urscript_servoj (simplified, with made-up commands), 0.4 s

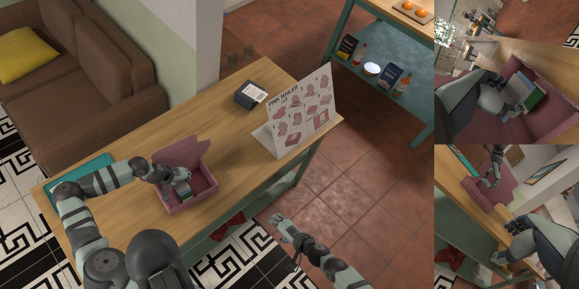R joints 111 69 39 120 2 -3 -103, 454 -176 981, 20 28 -94, 54 77 35, 61, tips 12 2 104, 18 76 105, 3 76 105, -10 76 102. L joints 66 61 107 107 52 20 -94, 507 232 940, 4 10 -99, -81 59 2, 50, tips 13 -9 105, 17 -71 105, 4 -71 105, -11 -71 102. Torso joints 816. Base. Camera -6 -75 2120, 53 17 -83, 37 -93 5
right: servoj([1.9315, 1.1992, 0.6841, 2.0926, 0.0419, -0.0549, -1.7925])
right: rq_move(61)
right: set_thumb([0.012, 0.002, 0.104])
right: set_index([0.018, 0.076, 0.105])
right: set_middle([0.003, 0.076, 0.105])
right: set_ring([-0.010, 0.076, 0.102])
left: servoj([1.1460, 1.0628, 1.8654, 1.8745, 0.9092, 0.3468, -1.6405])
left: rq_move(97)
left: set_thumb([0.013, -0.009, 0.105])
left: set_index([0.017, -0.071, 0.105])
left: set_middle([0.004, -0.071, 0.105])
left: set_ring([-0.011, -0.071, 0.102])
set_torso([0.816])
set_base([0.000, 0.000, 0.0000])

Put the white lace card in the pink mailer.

right: servoj([1.9290, 1.1999, 0.6831, 2.0919, 0.0388, -0.0553, -1.7950])
right: rq_move(60)
right: set_thumb([0.013, 0.002, 0.104])
right: set_ring([-0.010, 0.077, 0.102])
left: servoj([1.1473, 1.0061, 1.8776, 1.8120, 0.9132, 0.3460, -1.6609])
left: rq_move(143)
left: set_thumb([0.013, -0.019, 0.104])
left: set_index([0.017, -0.063, 0.105])
left: set_middle([0.004, -0.069, 0.105])
left: set_ring([-0.011, -0.070, 0.102])
set_torso([0.817])
